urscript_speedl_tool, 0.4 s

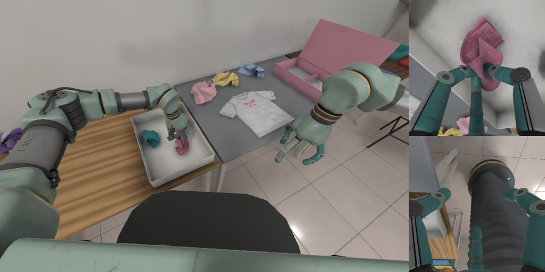R 275 424 262, -15 98 -10, 1 -10 -100, 89, tips 0 -53 147, 46 26 146, -46 26 147. L -100 567 448, 14 99 6, -91 15 -38, 5, tips 0 19 146, 5 -4 145, -5 -4 146. Base. Head 3 52. Camera 1424, 0 79 62, 100 0 0

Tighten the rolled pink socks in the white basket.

speedl(in_tool([0.000, 0.000, 0.000, 0.00, 0.00, 0.00]), a=5) # right
rq_move(93) # right
set_thumb([0.000, 0.000, 0.000]) # right
set_index([0.000, 0.000, 0.000]) # right
set_middle([0.000, 0.000, 0.000]) # right
speedl(in_tool([-0.001, 0.005, -0.004, 0.39, -0.03, -0.09]), a=5) # left
rq_move(255) # left
set_thumb([0.000, 0.000, 0.000]) # left
set_index([0.000, 0.000, 0.000]) # left
set_middle([0.000, 0.000, 0.000]) # left
set_base([0.000, 0.000, 0.000])
set_head([0.00, 0.00])
